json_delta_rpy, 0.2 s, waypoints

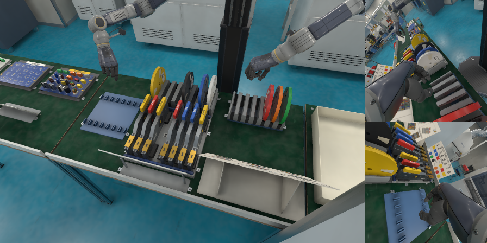R 444 -499 1011, 13 -13 -98, 71 71 0, 16, tips 15 25 124, 15 68 125, 6 43 74, -10 40 66, -21 39 59. L 331 160 1044, 0 -1 -100, -1 100 -1, 20, tips 15 -29 124, 24 -64 126, 7 -64 125, -10 -40 65, -22 -39 59. Base. Camera 1101 116 1716, -55 -23 -80, -31 95 -7

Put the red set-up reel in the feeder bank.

{"right": {"position": {"x": 0.2, "y": 0.2, "z": 0.8}, "rotation": {"roll": 0.0, "pitch": -0.1, "yaw": 0.0}, "thumb": {"thumb_x": 0.1, "thumb_y": -0.2, "thumb_z": 0.0}, "index": {"index_x": -0.1, "index_y": -1.1, "index_z": -0.1}, "middle": {"middle_x": -0.1, "middle_y": 0.2, "middle_z": 0.3}, "ring": {"ring_x": -0.1, "ring_y": -0.1, "ring_z": -0.8}, "little": {"little_x": -0.1, "little_y": 0.2, "little_z": -0.1}}, "left": {"position": {"x": 0.2, "y": 50.1, "z": 0.2}, "rotation": {"roll": 0.4, "pitch": 0.2, "yaw": -0.1}, "thumb": {"thumb_x": 0.0, "thumb_y": 0.2, "thumb_z": 0.0}, "index": {"index_x": 0.0, "index_y": 0.6, "index_z": 0.0}, "middle": {"middle_x": 0.0, "middle_y": -0.1, "middle_z": 0.0}, "ring": {"ring_x": 0.0, "ring_y": -0.5, "ring_z": 0.3}, "little": {"little_x": 0.1, "little_y": -0.1, "little_z": 0.2}}, "base": {"forward": -0.1, "left": 0.0, "turn_left": 0.0}}
